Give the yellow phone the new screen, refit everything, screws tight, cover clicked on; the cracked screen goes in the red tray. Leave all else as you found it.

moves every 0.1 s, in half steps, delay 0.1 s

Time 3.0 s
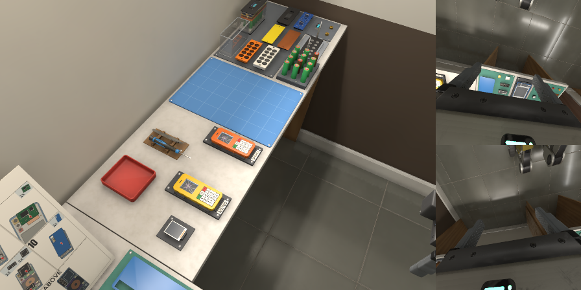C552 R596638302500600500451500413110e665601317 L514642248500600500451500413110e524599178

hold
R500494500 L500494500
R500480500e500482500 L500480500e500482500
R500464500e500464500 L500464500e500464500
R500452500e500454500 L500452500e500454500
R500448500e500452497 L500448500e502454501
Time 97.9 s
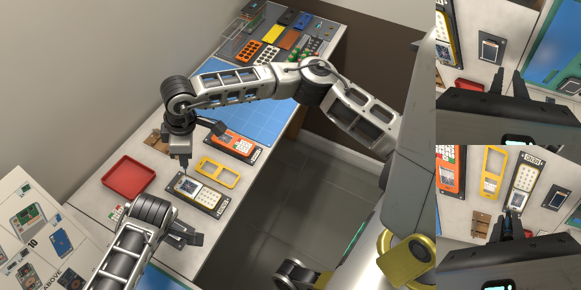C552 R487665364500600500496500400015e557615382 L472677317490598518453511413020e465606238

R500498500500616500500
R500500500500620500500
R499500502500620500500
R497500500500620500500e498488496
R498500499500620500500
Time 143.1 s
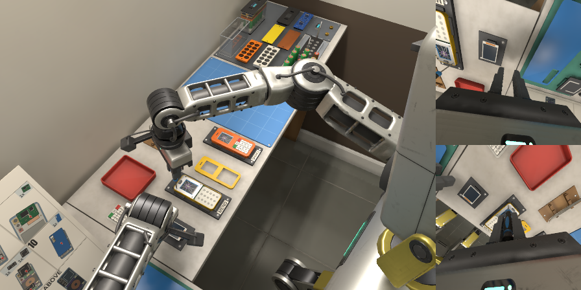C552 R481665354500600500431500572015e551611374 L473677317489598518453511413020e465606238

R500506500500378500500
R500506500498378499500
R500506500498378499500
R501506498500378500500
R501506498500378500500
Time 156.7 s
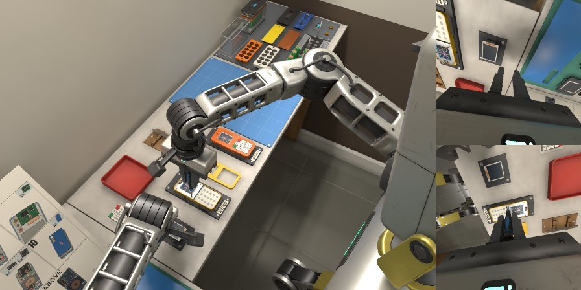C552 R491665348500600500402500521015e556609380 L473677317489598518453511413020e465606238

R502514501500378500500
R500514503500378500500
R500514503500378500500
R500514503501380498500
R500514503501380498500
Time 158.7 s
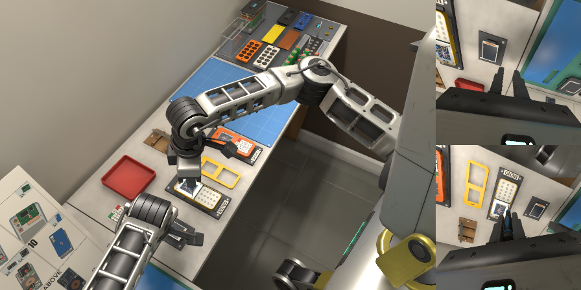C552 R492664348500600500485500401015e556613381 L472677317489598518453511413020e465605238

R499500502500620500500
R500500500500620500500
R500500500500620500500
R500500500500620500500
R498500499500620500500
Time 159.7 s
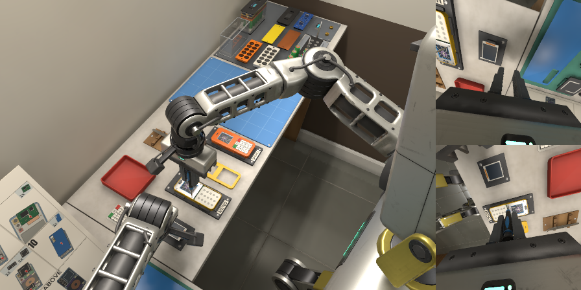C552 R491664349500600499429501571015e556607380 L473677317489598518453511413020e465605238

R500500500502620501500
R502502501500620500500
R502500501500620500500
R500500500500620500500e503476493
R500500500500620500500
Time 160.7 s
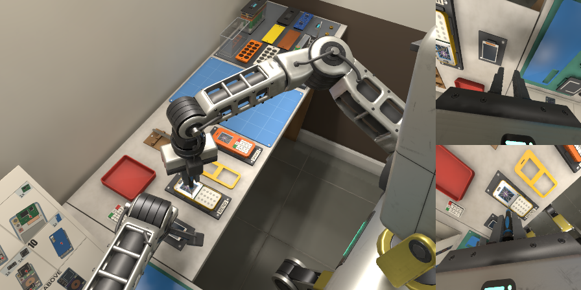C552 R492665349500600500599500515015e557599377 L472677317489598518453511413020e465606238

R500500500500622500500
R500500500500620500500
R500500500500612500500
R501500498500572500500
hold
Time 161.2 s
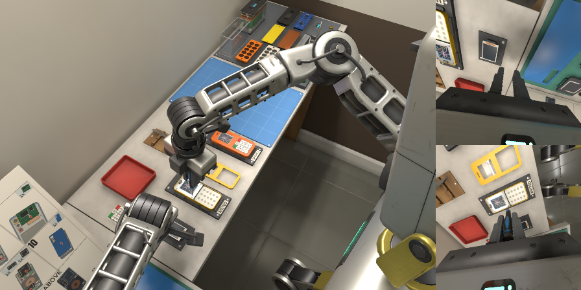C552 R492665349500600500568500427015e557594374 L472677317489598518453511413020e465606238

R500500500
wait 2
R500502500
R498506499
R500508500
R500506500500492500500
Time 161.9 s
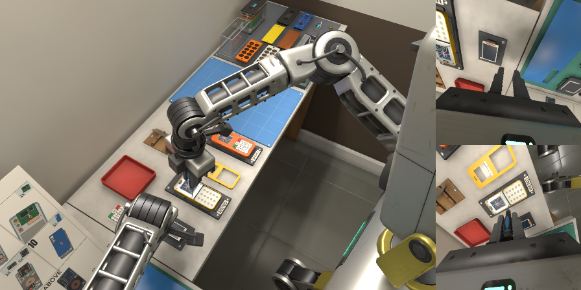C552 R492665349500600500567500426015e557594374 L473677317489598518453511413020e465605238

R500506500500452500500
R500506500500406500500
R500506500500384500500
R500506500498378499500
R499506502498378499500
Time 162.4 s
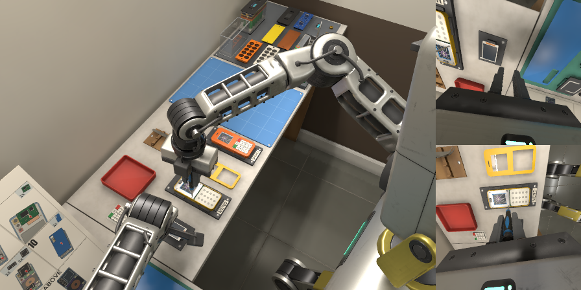C552 R492665349500600501599500484015e557599376 L473677317489598518453511413020e465606238

R500506500500378500500e500520510
R500506500500378500500
R500506500500376500500
R500506500500378500500
R500506500500378500500
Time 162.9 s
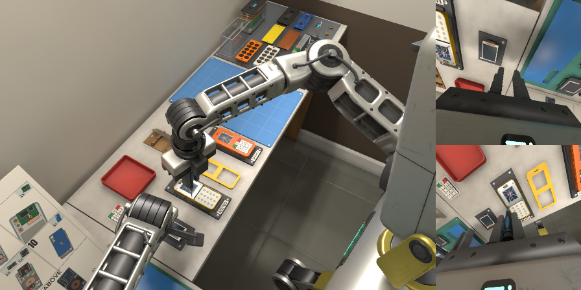C552 R491665349500600500558500581015e557603379 L473677317489598518453511413020e465606238

R500506500500378500500
R499506502500378500500e499514504
R500506500500378500500
R500506500501378498500
R500506500501376498500
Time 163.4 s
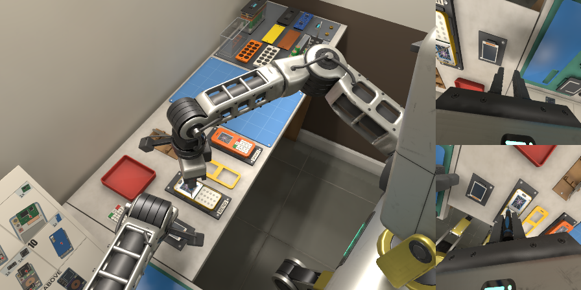C552 R491665349499600500453500588015e557607380 L473677317489598518453511413020e465606238

R500506500500376500500
R502506501500378500500
R500506500500378500500
R500506500500378500500
R500506500500378500500
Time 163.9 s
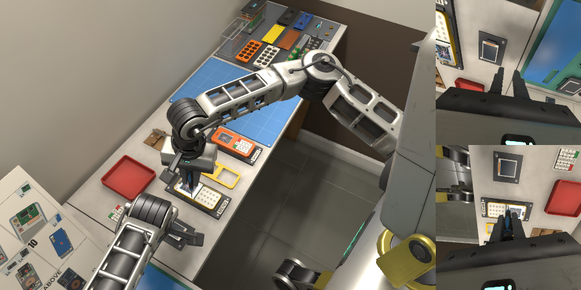C552 R491665348500600500400500497015e556611380 L473677317489598518453511413020e465606238

R500506500500378500500e499508502
R500506500500378500500
R500506500500378500500
R500506500500376500500
R500506500500376500500
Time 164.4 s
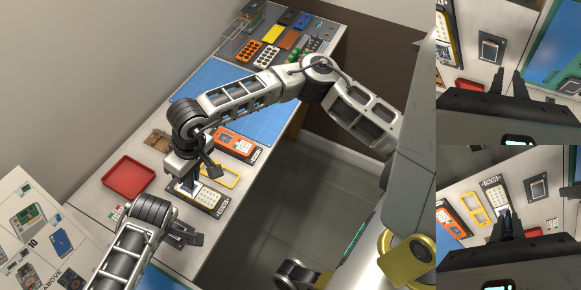C552 R492665348500600500458500409015e556613381 L473677317489598518453511413020e465606238

R500506500500386500500
R500506500500428500500
R500506500500472500500
hold
hold
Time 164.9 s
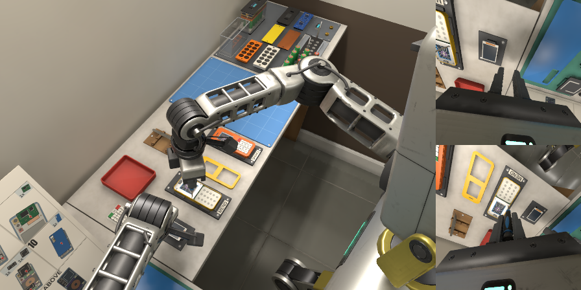C552 R492665349500600500523500403015e556614381 L473677317489598518453511413020e465606238

R500500500
R500496500500508500500
R500494500500548500500
R500496500500594500500
R499498502500616500500e501488498
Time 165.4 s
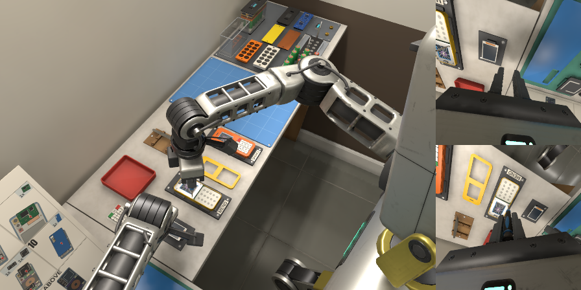C552 R492664349500600500499500400015e556613381 L473677317489598518453511413020e465606238

R499500502500620500500
R498500499500622500500
R498500499500622500500
R500500500500620500500
R500500500499620502500e501486498
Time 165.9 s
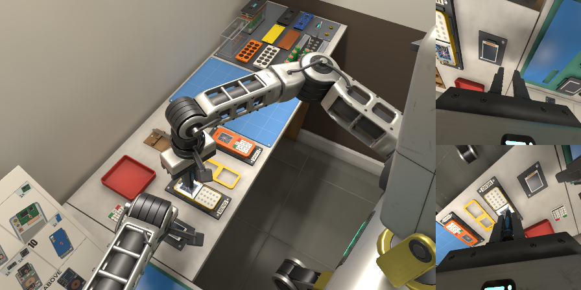C552 R491664349500600500410500456015e556611380 L472677317489598518453511413020e465605238

R500500500499622502500
R500500503500622500500
R500500500500620500500
R500500500500620500500
R500500500500622500500
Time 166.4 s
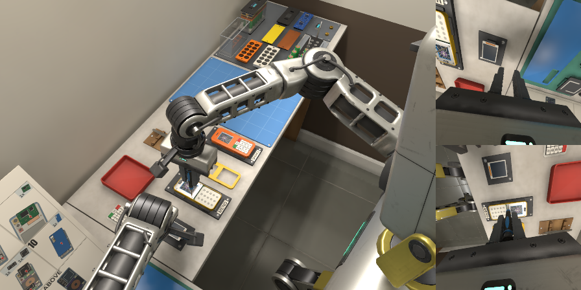C552 R491664349500600500421500561015e557608380 L472677317489598518453511413020e465606238

R502500501500622500500e501482496
R500500500500622500500
R500500500500620500500
R500500500500620500500
R502500501500622500500
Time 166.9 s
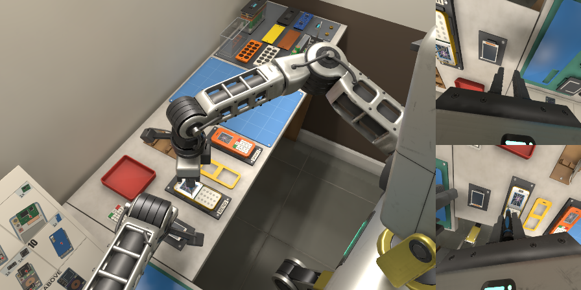C552 R491664349500600500520500598015e557604379 L472677317489598518453511413020e465605238

R500500500500622500500e502478491
R501500498500620500500
R501498498500620500500
R500500500500622500500
R500500500500622500500
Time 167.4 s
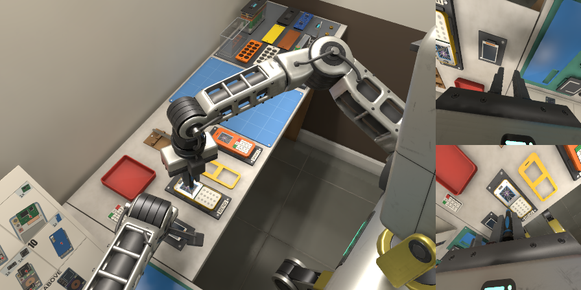C552 R492664349500600500597500525015e557598376 L473677317489598518453511413020e465606238

R500500500500622500500
R501500498500620500500
R501500498500612500500
R500500500500572500500
R500500500500528500500
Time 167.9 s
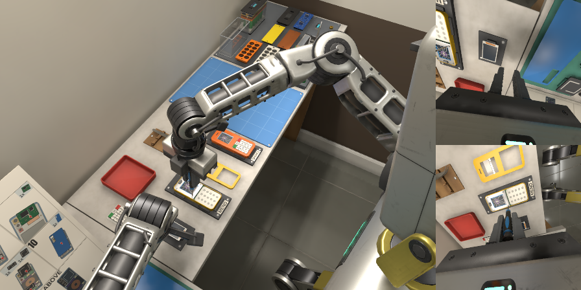C552 R492664349500600501570500428015e557594374 L472677317489598518453511413020e465606238

hold
hold
R500502500
R499504502
R499506502
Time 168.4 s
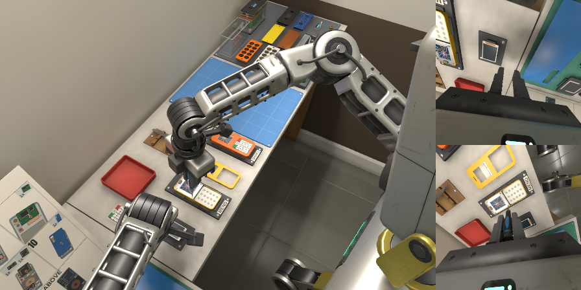C552 R492665349500600501566500425015e557594373 L472677317489598518453511413020e465606238

R500506500500492500500
R500506500500450500500
R500506500498406499500e498516509
R500506500498384499500
R500506500500378500500
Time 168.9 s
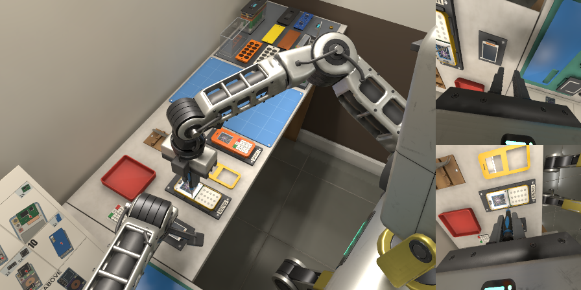C552 R491665349500600500596500471015e557596375 L473677317489598518453511413020e465605238

R502506501500376500500
R502506501500376500500
R502506501498378499500
R500506500498378499500
R500506500501378498500
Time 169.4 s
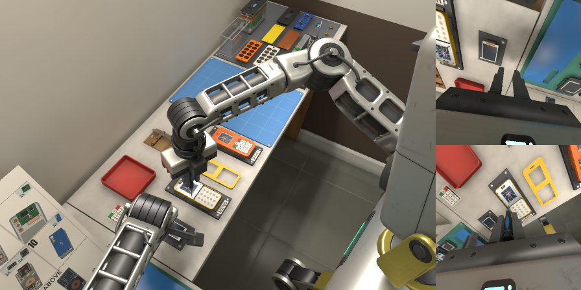C552 R491665349499600500568500574015e557602378 L473677317489598518453511413020e465606238

R500506500500376500500
R502506501500376500500
R502506501500378500500
R500506500501378498500e499512502
R500506500501378498500
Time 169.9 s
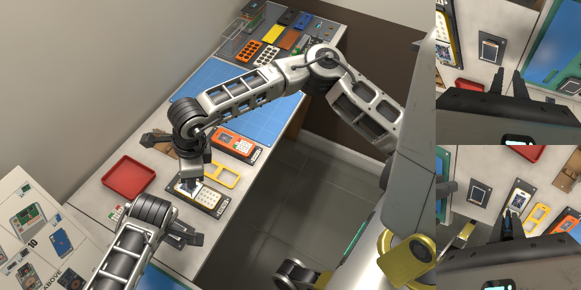C552 R491665349499600500464500593015e557606380 L473677317489598518453511413020e465606238

R500506500501378498500
R502506501500376500500
R502506501500376500500
R502506501500378500500
R499506502501378498500
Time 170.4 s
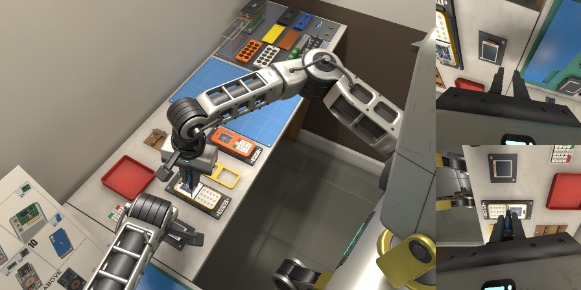C552 R491665348499600500400499509015e557610380 L473677317489598518453511413020e465606238

R499506502501378498500
R500506500500378500500
R502506501500376500500e499506502
R502506501500376500500
R500506500500378500500
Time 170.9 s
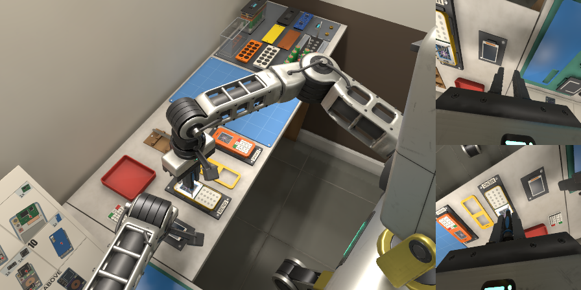C552 R491665349500600500449500414015e556612381 L473677317489598518453511413020e465605238

R500506500500378500500
R500506500500384500500
R500506500500426500500
R500506500500472500500
hold
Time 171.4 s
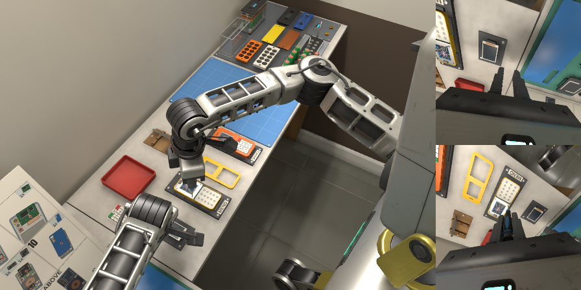C552 R492665349500600500522500403015e556614381 L473677317489598518453511413020e465606238

hold
R500500500
R500496500500508500500
R500496500500548500500
R500496500500594500500
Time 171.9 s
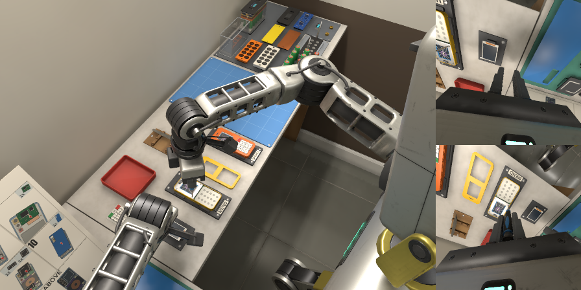C552 R492664349500600500499500400015e556613381 L473677317489598518453511413020e465606238

R500498500500616500500
R500500500500620500500e501488498
R500500500500620500500
R499500502499622502500
R499500502499622502500
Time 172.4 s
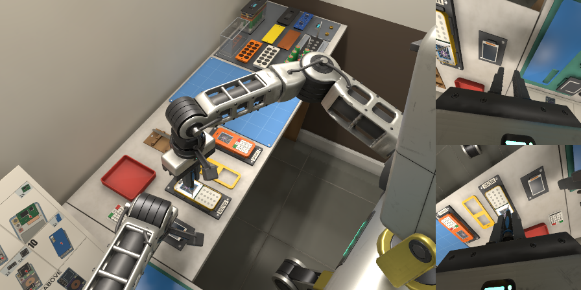C552 R491664349500600500415500447015e556611380 L472677317489598518453511413020e465605238

R500500500500622500500
R500500500500620500500e502482497
R500500500500620500500
R500500500500622500500
R500500500500622500500
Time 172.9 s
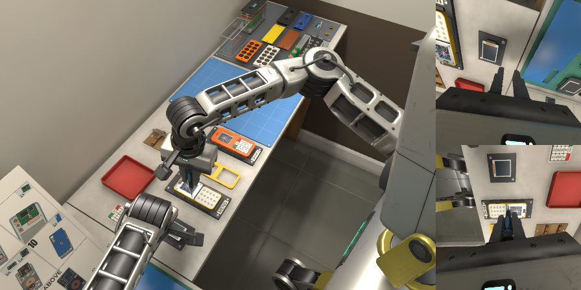C552 R491664349500600500415500552015e557607380 L473677317489598518453511413020e465606238

R499500502500620500500
R500500500500620500500
R500500500500622500500
R500500500500622500500
R500500500500620500500e503476493
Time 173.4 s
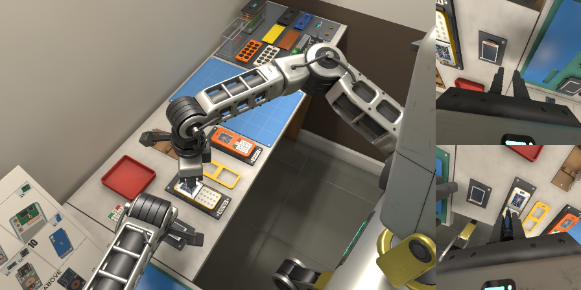C552 R491664349500600500510500600015e557604379 L472677317489598518453511413020e465606238

R502500501500620500500
R500498500500622500500
R501500498500622500500
R501500498500622500500
R503500500500620500500
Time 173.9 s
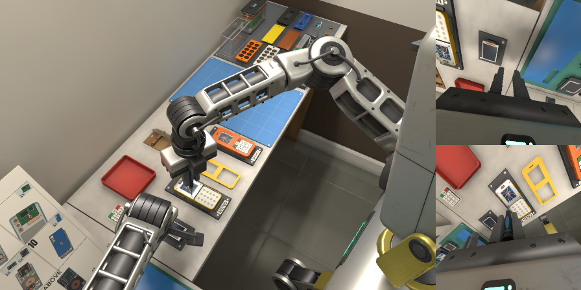C552 R492664349500600500594500535015e557599377 L472677317489598518453511413020e465605238

R500498500500620500500
R500500500500622500500
R500500500500622500500
R500500500500612500500
R498500499500572500500
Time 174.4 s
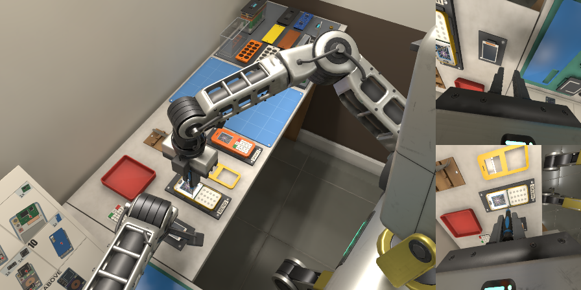C552 R492664349500600500575500433015e558594374 L472677317489598518453511413020e465605238

R500500500
hold
hold
R500502500500500500500
R500504500
R500506500
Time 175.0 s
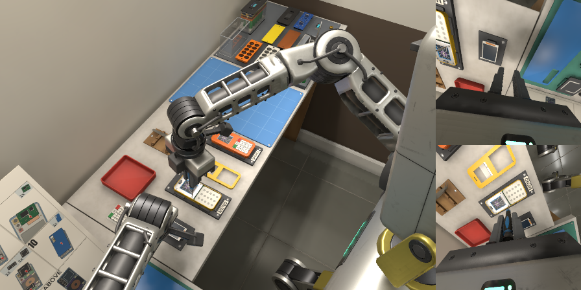C552 R492665349500600500566500425015e557593373 L472677317489598518453511413020e465605238

R500508500500492500500
R500506500500450500500
R500506500500406500500
R500506500500382500500
R500506500500378500500
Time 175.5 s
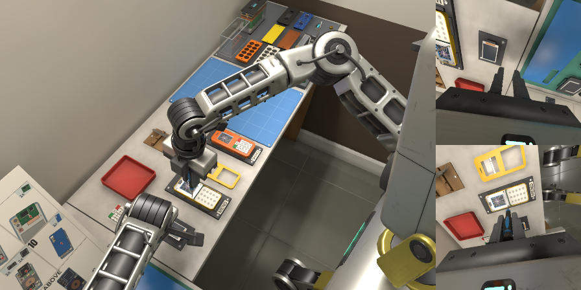C552 R492665349500600500592500461015e557596375 L473677317489598518453511413020e465605238

R500506500500378500500
R499506502500378500500
R499506502500376500500e498520509
R499506502500376500500
R500506500500378500500
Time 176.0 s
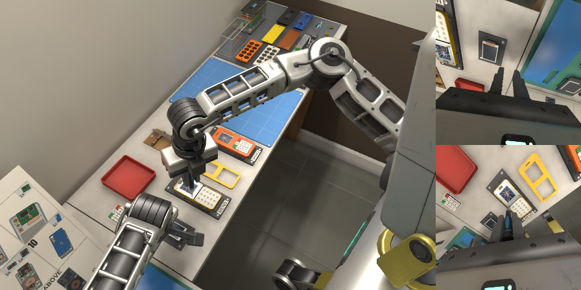C552 R492665349500600500575500566015e557602378 L473677317489598518453511413020e465606238

R500506500500378500500
R500506500500376500500
R500506500500376500500
R500506500498378499500
R500506500500378497500e500512503
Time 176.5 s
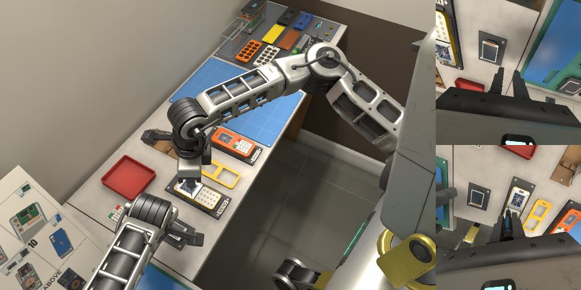C552 R491665349499600500474499597015e557606380 L473677317489598518453511413020e465606238

R500506500501378498500
R500506500500376500500
R502506501498376499500
R502506501498378499500
R500506500501378498500
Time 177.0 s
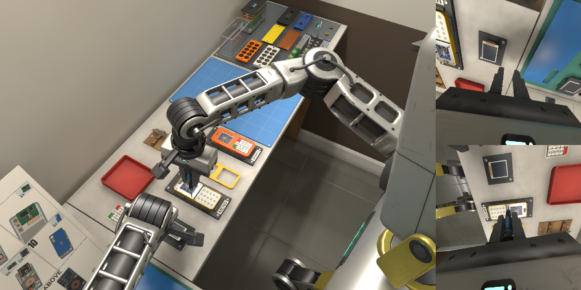C552 R491665349499600499402500519015e557610380 L473677317489598518453511413020e465606238

R500506500501378498500
R502506501501378498500
R502506501500376500500
R502506501500376500500
R502506501501378498500
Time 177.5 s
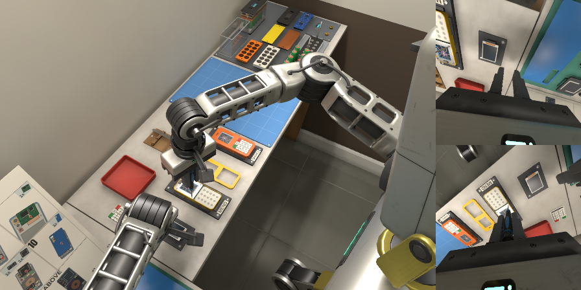C552 R491665348500600500449499414015e556613381 L473677317489598518453511413020e465606238

R502506501501378498500e500502500
R502506501501386498500
R502506501500426500500
hold
hold
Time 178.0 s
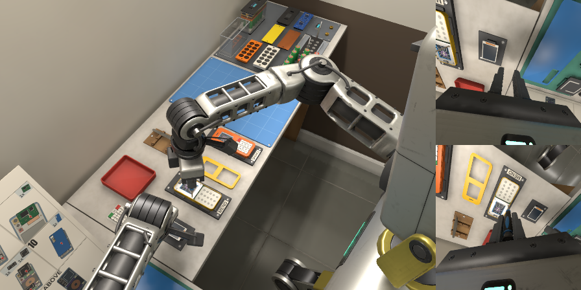C552 R492665348500600500522500403015e556613381 L473677317489598518453511413020e465606238

hold
R500502500
R499496502501508498500
R499496502501548498500
R500496500500594500500
R500500500499616502500
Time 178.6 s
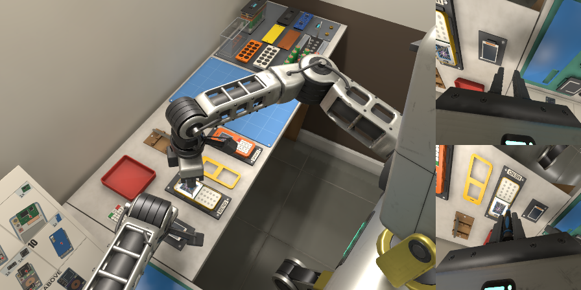C552 R491664349500600500499500400015e556612380 L472677317490598518453511413020e465606238

R500500500500620500500
R500500500500622500500
R500498500500622500500
R499500502500622500500
R499500502500622500500e504484498
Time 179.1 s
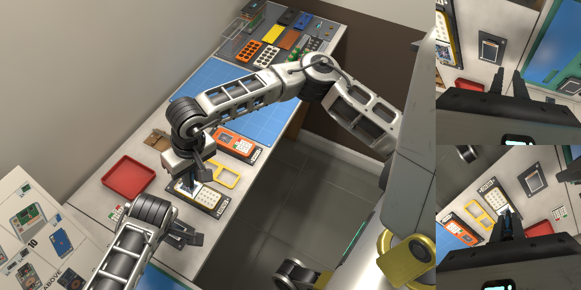C552 R491664349500600500410500456015e556611380 L472677317489598518453511413020e465606238

R500500500500620500500
R500498500500620500500
R500500500500622500500
R500500500500622500500
R502500501502622501500
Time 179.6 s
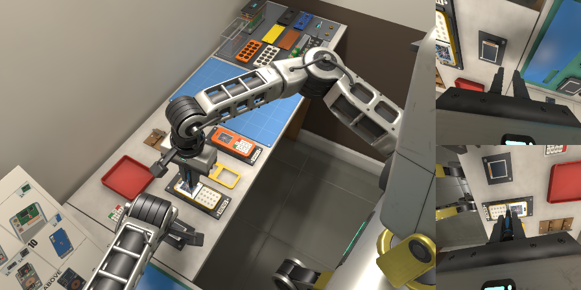C552 R491664349500600500421500562015e557607380 L472677317489598518453511413020e465606238

R502500501502622501500
R500500500500622500500e504480495
R500500500500622500500
R500500500500620500500
R501500498500620500500
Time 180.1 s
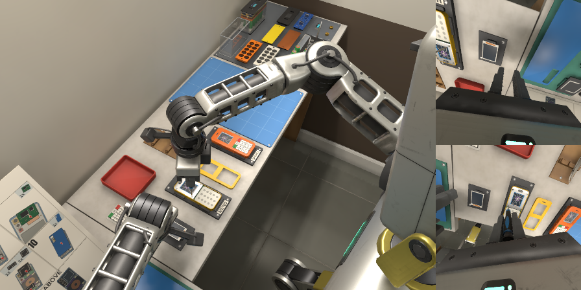C552 R491664349500600500521500598015e557602378 L472677317489598518453511413020e465605238

R501500498500622500500
R500500500500622500500
R500500500500622500500
R500500500500622500500e503474487
R500498500500620500500
